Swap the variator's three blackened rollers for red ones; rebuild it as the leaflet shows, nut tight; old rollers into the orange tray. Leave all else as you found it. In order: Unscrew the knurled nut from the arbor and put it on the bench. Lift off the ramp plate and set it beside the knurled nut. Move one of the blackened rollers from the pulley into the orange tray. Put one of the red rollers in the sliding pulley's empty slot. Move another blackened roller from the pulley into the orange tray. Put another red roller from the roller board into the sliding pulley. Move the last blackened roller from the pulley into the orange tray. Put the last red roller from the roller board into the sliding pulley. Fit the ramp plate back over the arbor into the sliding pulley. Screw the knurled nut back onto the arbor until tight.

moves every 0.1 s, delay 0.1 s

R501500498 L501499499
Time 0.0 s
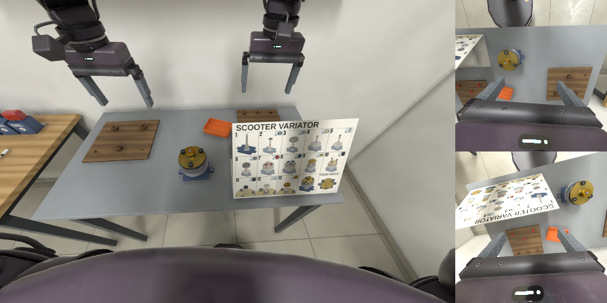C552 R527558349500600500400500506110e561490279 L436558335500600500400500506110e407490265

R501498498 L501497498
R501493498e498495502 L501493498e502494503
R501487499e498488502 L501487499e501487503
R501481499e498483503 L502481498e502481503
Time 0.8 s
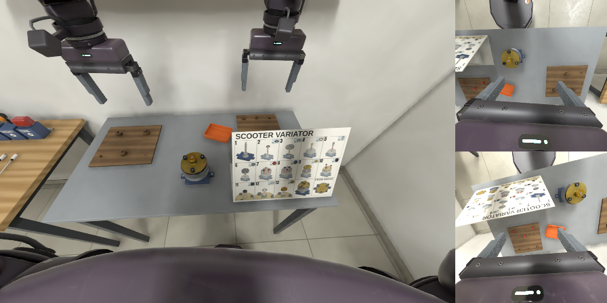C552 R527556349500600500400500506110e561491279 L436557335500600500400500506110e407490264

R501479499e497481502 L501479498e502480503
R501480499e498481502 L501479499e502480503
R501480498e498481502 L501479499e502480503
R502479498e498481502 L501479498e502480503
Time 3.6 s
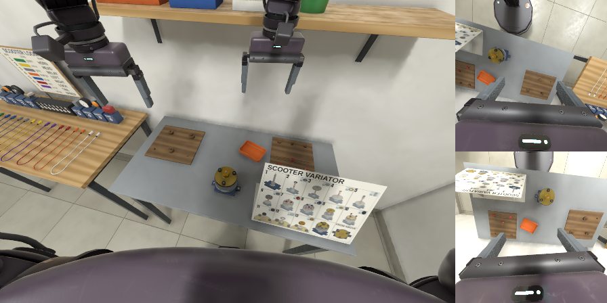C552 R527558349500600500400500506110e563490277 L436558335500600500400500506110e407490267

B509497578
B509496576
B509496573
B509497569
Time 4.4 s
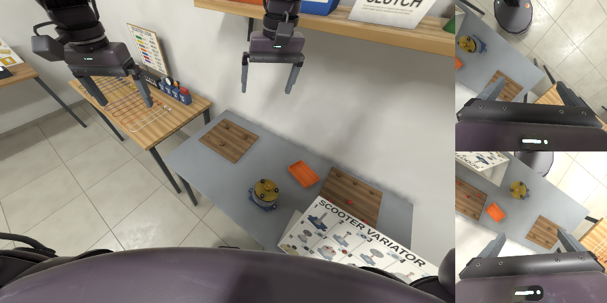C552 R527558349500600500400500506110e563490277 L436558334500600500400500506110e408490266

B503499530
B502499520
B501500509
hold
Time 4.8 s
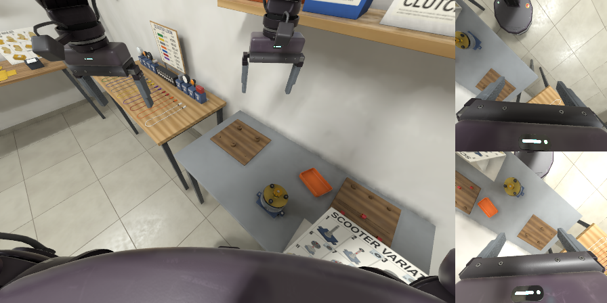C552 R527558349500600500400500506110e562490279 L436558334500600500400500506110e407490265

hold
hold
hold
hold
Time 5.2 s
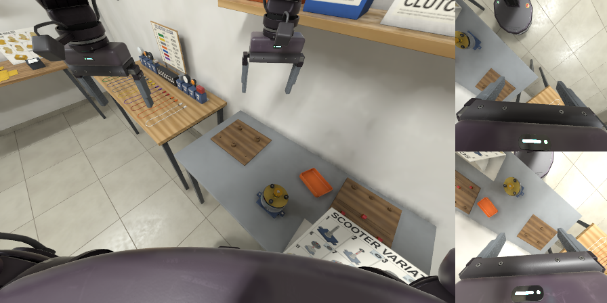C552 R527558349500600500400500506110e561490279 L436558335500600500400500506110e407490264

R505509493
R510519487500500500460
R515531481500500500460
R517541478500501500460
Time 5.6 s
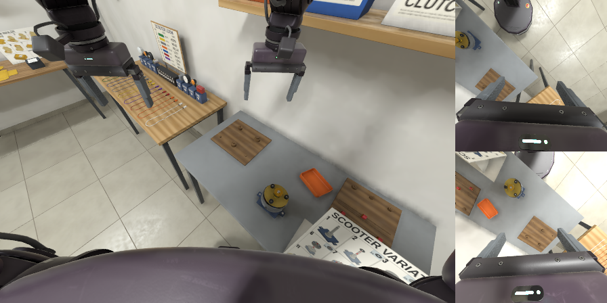C552 R531566345500600500400500506106e572492280 L436558335500600500400500506110e407490264

R517547477500501500460e537516504
R517548477500500500460e533517502
R516549477500500500469e530519503
R515550477e530526507
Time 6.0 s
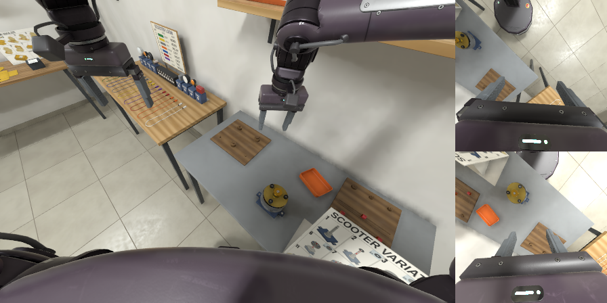C552 R536585337500600500400500506055e584498280 L436558335500600500400500506110e406490265

R515549477e529530508
R516550477e527534508
R516550478e525534507
R516550478e524535505
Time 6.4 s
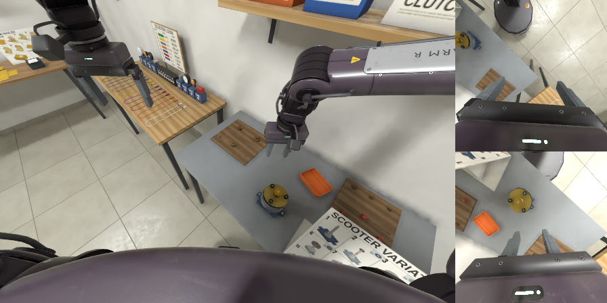C552 R543608327500600499400500507046e597510283 L436558335500600500400500506110e406490265

R515550478501501500500e521535503
R515550478e518537502
R514547480e516538501
R511542483e515538499
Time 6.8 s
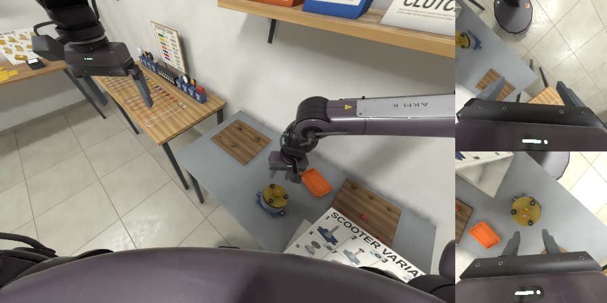C552 R550630318500600500400500508046e606526284 L436558335500600500400500506110e406490265

R508533487e508529500
R506522492e504519500
R502510496e502511500
R500502498
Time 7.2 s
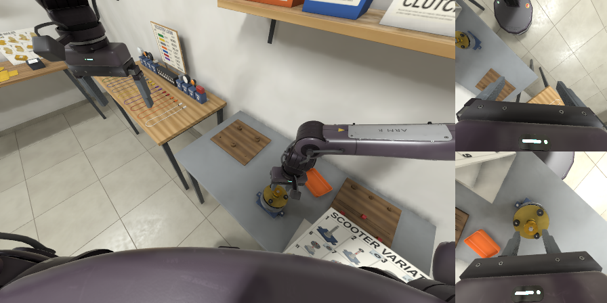C552 R553644313500600500400500508046e611539284 L436558335500600500400500506110e406490265

hold
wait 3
R500499498
hold
hold
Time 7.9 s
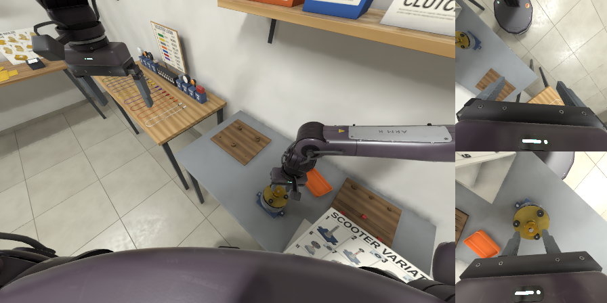C552 R553643313500600500400500508046e611540283 L436558335500600500400500506110e406490265

hold
R500508499
R500517498e498514504
R501519498e500520502
R501516499
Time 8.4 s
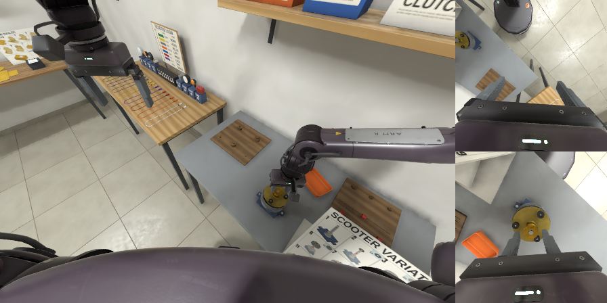C552 R553647313500600500400500508046e611543284 L436558335500600500400500506110e406490265

R500509499
hold
hold
R500499499500500500460
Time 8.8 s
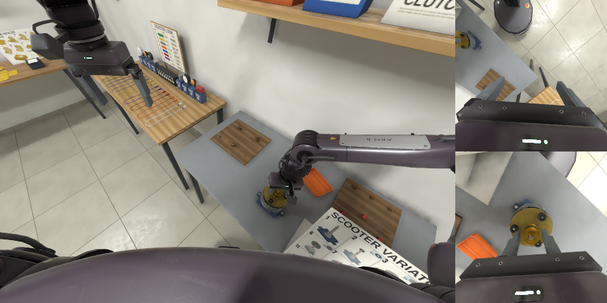C552 R553651313500600500400500508046e611547284 L436558335500600500400500506110e406489264

R500499499500500500460
R500500499500500500460
hold
hold
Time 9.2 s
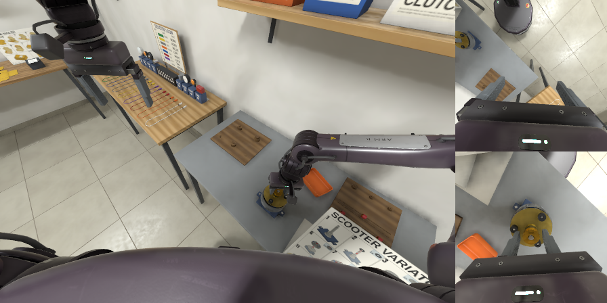C552 R553651313500600500400500508046e611547285 L436558335500600500400500506110e407489265

R500499499500500501465
hold
hold
hold
hold
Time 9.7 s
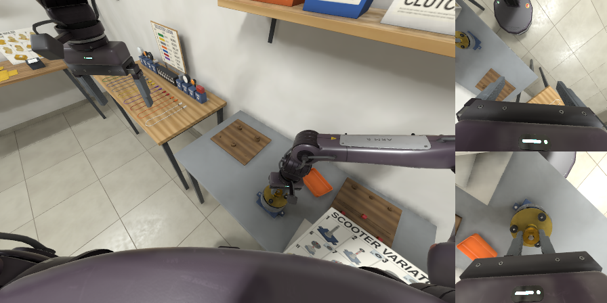C552 R553652313500600500400500507032e611547284 L436558335500600500400500506110e407489265

hold
R500499499500492500500
R500499499500483500500
R500499499500474500500
R500499499500466500500e497493503
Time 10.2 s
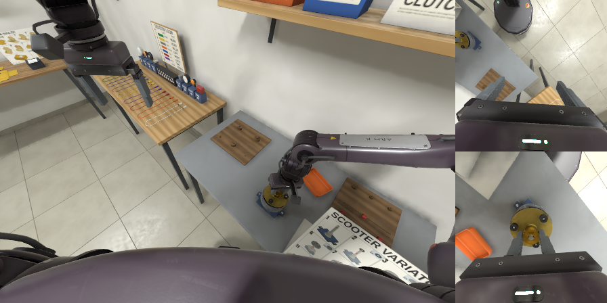C552 R553652313500600500401500484032e611546285 L436558335500600500400500506110e406489265

R500499499500457500500
R500499499500449500500
R500499499500446500500
R500499499500446500500e499500501
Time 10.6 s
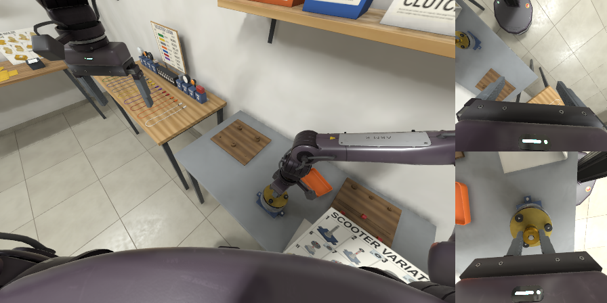C552 R553652313500600500430500429032e610544285 L436558335500600500400500506110e406490265

R500499498500446500500
R500499498500445500500e499502501
R500499498500445500500
R500499498500446500500e499501501
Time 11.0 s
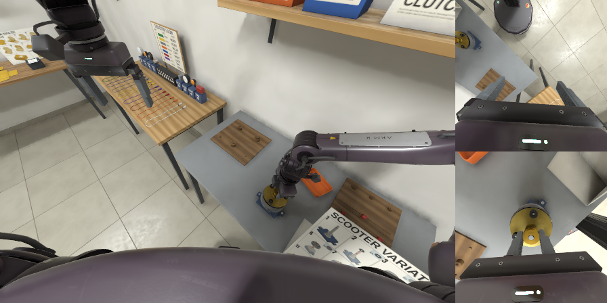C552 R553652313500600500506500400032e610544285 L436558335500600500400500506110e406490264

R500499498500446500500
R500499498500446500500
R500499498500446500500e499501501
R500499498500445500500e500505500
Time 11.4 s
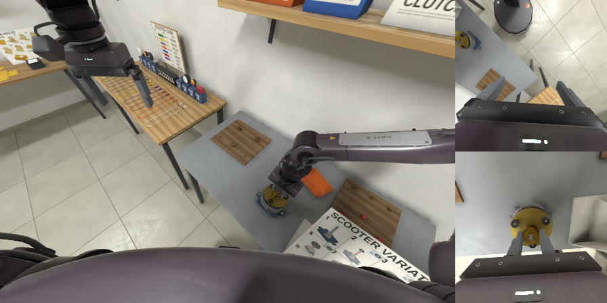C552 R553652313500600500578500437032e610543285 L436558335500600500400500506110e406490264

R500499498500446500500
R500499498500446500500e499502501
R500499498500446500500
R500499498500446500500
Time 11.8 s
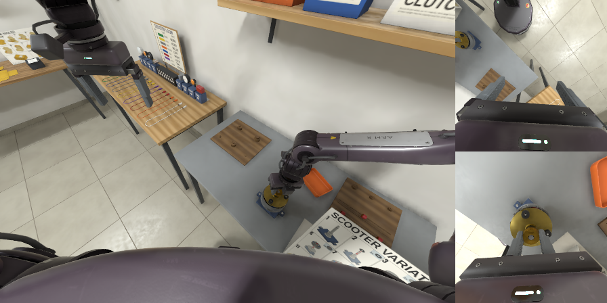C552 R553651313500600500599500515032e610544285 L436558335500600500400500506110e406490264

R500499498500445500500e499503501
R500499498500445500500
R500499498500446500500
R500499498500446500500e499502501
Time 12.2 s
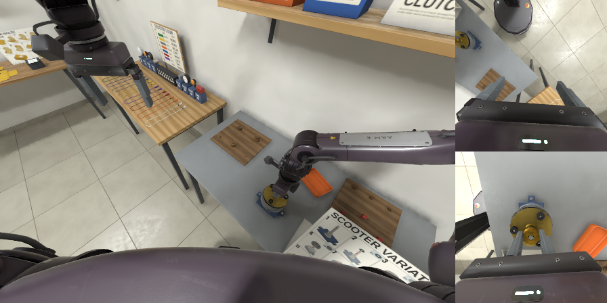C552 R553651313499600500555500583032e610544285 L436558335500600500400500506110e406490264

R501499498500446500500
R501499498500446500510
R501499498500446500507
R501499498500449500500
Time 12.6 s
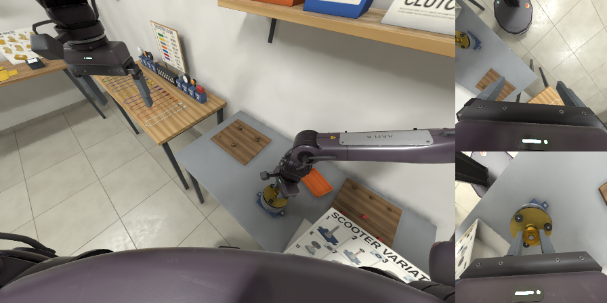C552 R553651313499600500476500597032e610542285 L436558335500600500400500506110e407489264

R501499498500468500500
hold
R500499500501499500500
R500499500501504500500
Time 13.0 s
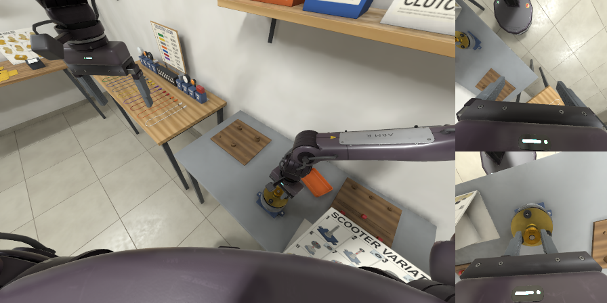C552 R553651313499600500441500581039e609540286 L436558335500600500400500506110e406489265

R500499500500523500500
R500500499500544500500
R500500499500553500500
R500499499500554500500
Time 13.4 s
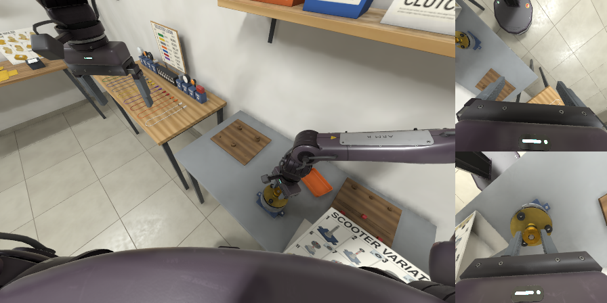C552 R553651313500600500482500598039e610543285 L436558335500600500400500506110e407489265

R500499498500554500500
R500500498500554500500
R500500499500554500500e500507500
R500499499500555500500
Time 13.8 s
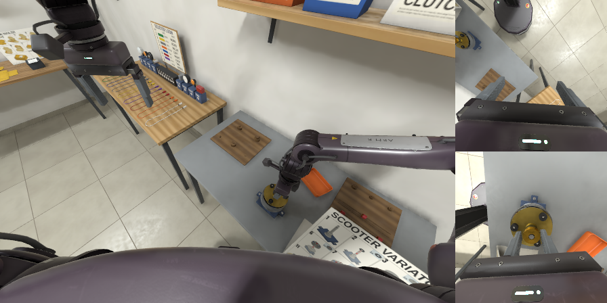C552 R553651313500600500561501579039e612547284 L436558335500600500400500506110e406490265

R500499499500554500500
R500500499500554500500
R500500499500554500500e500505500
R500499499500554500500
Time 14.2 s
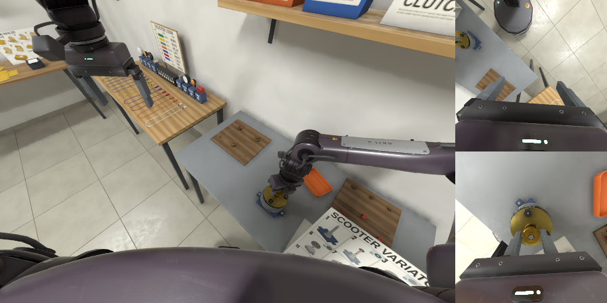C552 R553652313499600500600501508039e613551283 L436558335500600500400500506110e406490265

R500499499500554499500
R500500499500554499500
R499499499501554500500
R500499498501555500500e500505499
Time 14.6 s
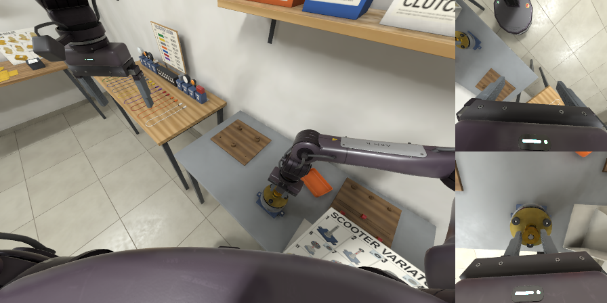C552 R553652313500600500573500432039e613554282 L436558335500600500400500506110e406490265

R501500499500555500500
R500500499500554500500
R500499499500554500500
R500499498500554500500e500503500
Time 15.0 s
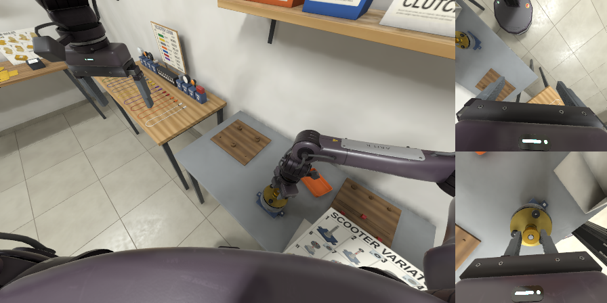C552 R553652313500600500499500400039e614557281 L436558335500600500400500506110e406490265

R500500499500554500500e499495503
R499500499500554500500
R499499499500554500500e499502501
R500499498500555500489e501499500
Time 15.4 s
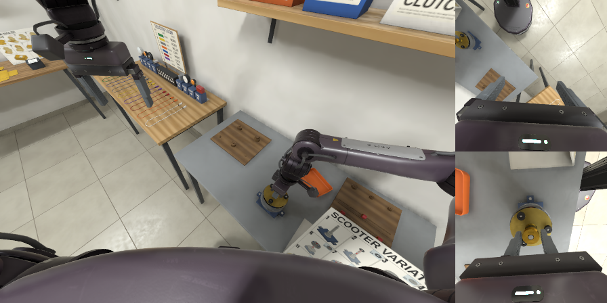C552 R553651313500600500425500434039e614557281 L436558335500600500400500506110e406490265

R500499499501554500500
R500499499500550500500
R500499499500531501500
R501500499500511500500
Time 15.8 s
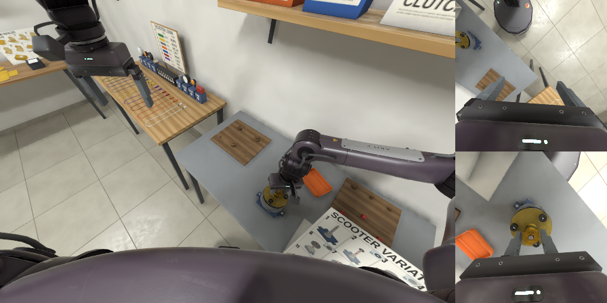C552 R553651313500600500400500504033e614558280 L436558335500600500400500506110e406490265

R500500499
hold
R500500499500500500494
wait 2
R500500499500476500500e500495502
R500500499500453500500
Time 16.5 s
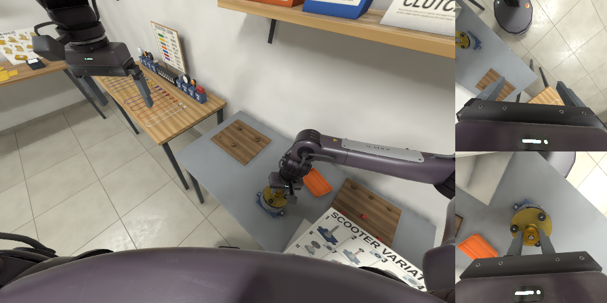C552 R553651313500600500400500508033e614559280 L436558335500600500400500506110e406490265

R500500499500447500500
R500500499500446500500e499492503
R500500499500446500500
R499500499500446500500
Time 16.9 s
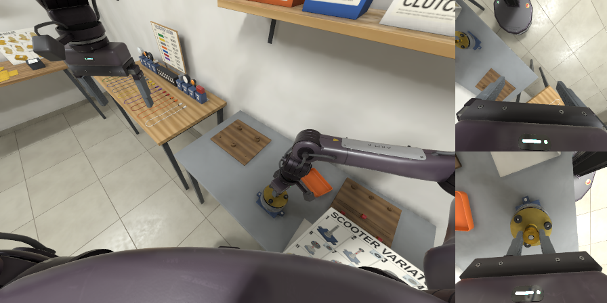C552 R553651313500600500423500437033e614556281 L436558335500600500400500506110e406490265

R499500499500446500500
R499500498500445500500e497493504
R499500498500445500500
R499500498500446500500
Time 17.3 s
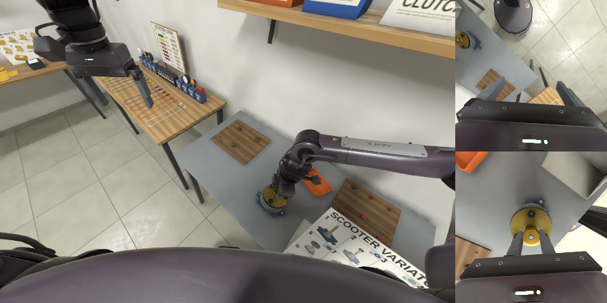C552 R553651313500600500495500400033e613553282 L436558335500600500400500506110e406490265

R499500498500446500500e497492504
R499500498500446500500
R499500498500445500500
R499500497500445500500
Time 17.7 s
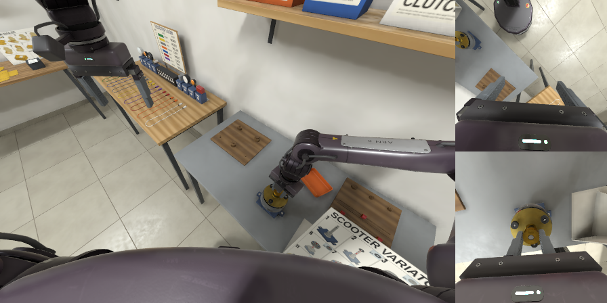C552 R553651313500600500570500429033e612550283 L436558335500600500400500506110e406490265

R500500497500446500500e496491504
R500500497500446500500
R500500497500445499500
R500500497500445499500
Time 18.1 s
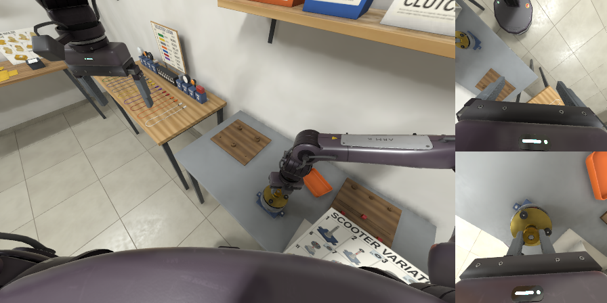C552 R553651313500600500599500515033e611545284 L436558335500600500400500506110e406490264

R500500497499446500500e493490506
R500500498499446500500e497495503
R500500498500446500500
R501500498500446500500
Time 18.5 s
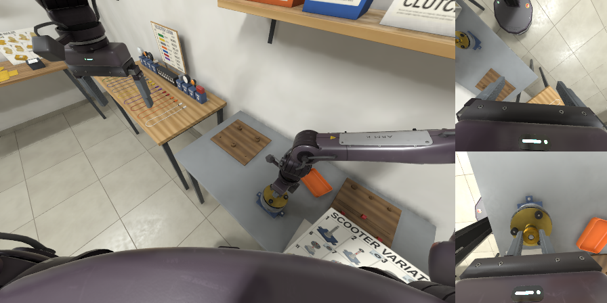C552 R553651313500600500564500577033e610543285 L436558335500600500400500506110e406490264

R501500498500445500500e499503501
R501500498500445499510
R501500498500446499507
R501500498500450500500
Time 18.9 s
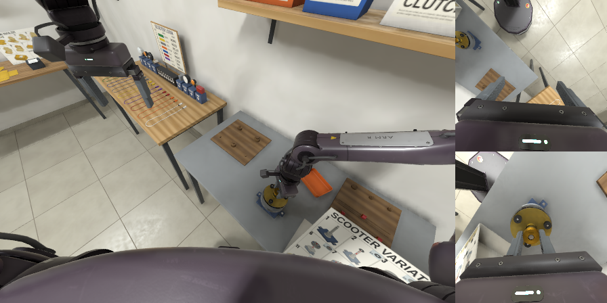C552 R553651313500600500486500599033e610543285 L436558335500600500400500506110e406490265

R501500498500469500500
R500499500500489500500
hold
R500499499500504500500
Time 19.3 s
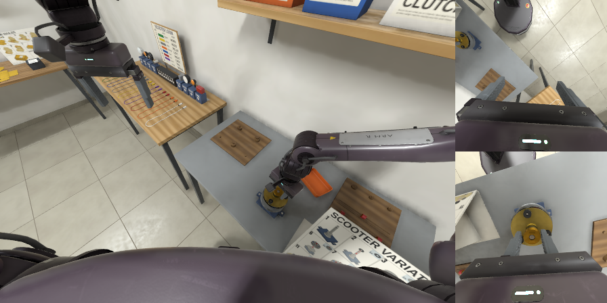C552 R553651313500600500441500581040e609541286 L436558335500600500400500506110e406490265

R500499499500524500500
R500499499500544500500
R500499499500553500500
R500500499500554500500
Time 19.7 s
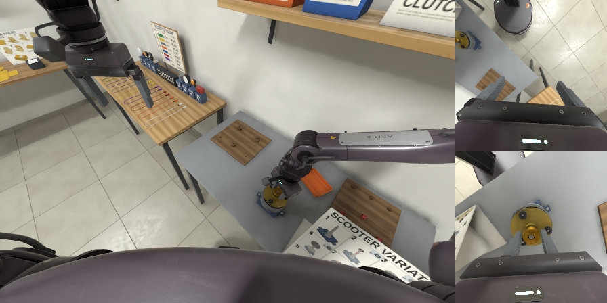C552 R553651313500600500472500596040e610543285 L436558335500600500400500506110e406490265

R500500499501554500500
R500499499501554500500
R500499498500554500500e500507500
R500500499500555500500
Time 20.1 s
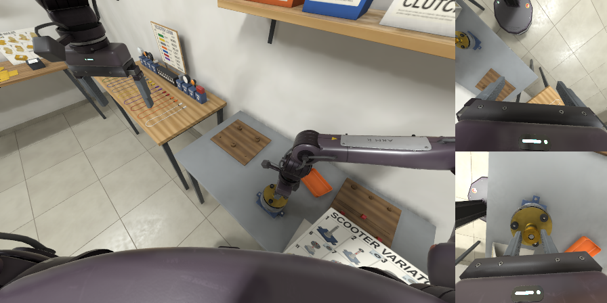C552 R553651313500600500552500585040e612548284 L436558335500600500400500506110e406490265

R500500499500555500500
R500499499500554500500e502506499
R500499499500554500500
R500499499500554500500
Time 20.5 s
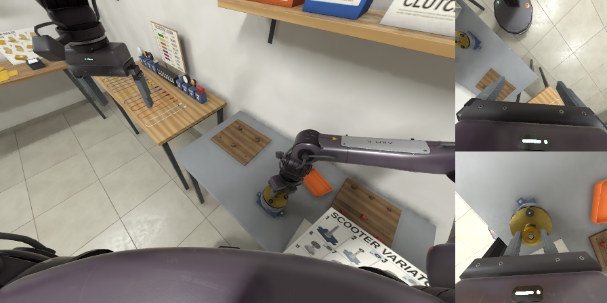C552 R553651313500600500598500519040e613550283 L436558335500600500400500506110e406490265

R500500498500554500500
R500500499500554500500e501505499
R500500499500554500500
R500499499500554500500
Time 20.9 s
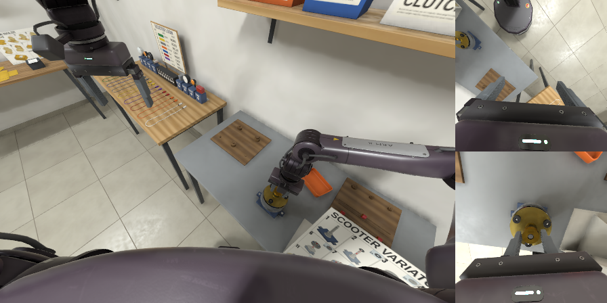C552 R553651313499600500580500440040e614554282 L436558335500600500400500506110e406490265

R500500498500554500500
R500499499500554500500e498504501
R500499499500554499500
R500500499500555500500e498500502
